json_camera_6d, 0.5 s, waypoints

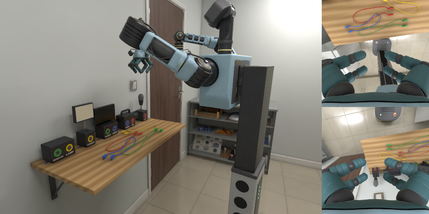R 120 -255 1317, 0 97 22, -61 18 -77, 32, tips 19 -24 109, 19 24 109, -19 24 109, -19 -24 109. L -105 -176 1032, 0 97 22, 61 -18 77, 33, tips 19 24 110, 19 -25 110, -19 -25 110, -19 25 110. Base. Camera 472, 0 -97 -22
{"right": {"position": [0.120, -0.255, 1.317], "rotation": [0.793, 0.137, -0.594, -0.610, 0.176, -0.773], "gripper": 0.032, "thumb": [0.019, -0.024, 0.109], "index": [0.019, 0.024, 0.109], "middle": [-0.019, 0.024, 0.109], "ring": [-0.019, -0.024, 0.109]}, "left": {"position": [-0.105, -0.176, 1.032], "rotation": [-0.793, -0.138, 0.594, 0.610, -0.176, 0.773], "gripper": 0.033, "thumb": [0.019, 0.024, 0.110], "index": [0.019, -0.025, 0.110], "middle": [-0.019, -0.025, 0.110], "ring": [-0.019, 0.025, 0.110]}, "base": [0.000, 0.000, 0.000]}

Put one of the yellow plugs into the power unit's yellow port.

{"right": {"position": [0.120, -0.255, 1.317], "rotation": [0.793, 0.137, -0.594, -0.610, 0.175, -0.773], "gripper": 0.032, "thumb": [0.019, -0.024, 0.109], "index": [0.019, 0.024, 0.109], "middle": [-0.019, 0.024, 0.109], "ring": [-0.019, -0.024, 0.109]}, "left": {"position": [-0.104, -0.176, 1.032], "rotation": [-0.793, -0.137, 0.594, 0.610, -0.175, 0.773], "gripper": 0.033, "thumb": [0.019, 0.024, 0.109], "index": [0.019, -0.025, 0.110], "middle": [-0.019, -0.025, 0.110], "ring": [-0.019, 0.025, 0.110]}, "base": [0.102, -0.114, 0.069]}
